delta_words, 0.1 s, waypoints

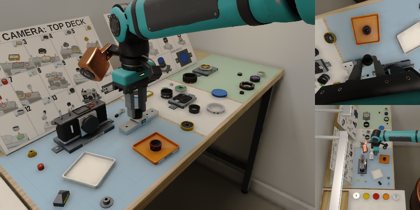R -57 336 568, 0 100 -1, -65 -1 -76, 31. Camera 419, 0 49 87, 100 1 0

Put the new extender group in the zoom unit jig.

R right 63 away 87 tipaway 0 close 10
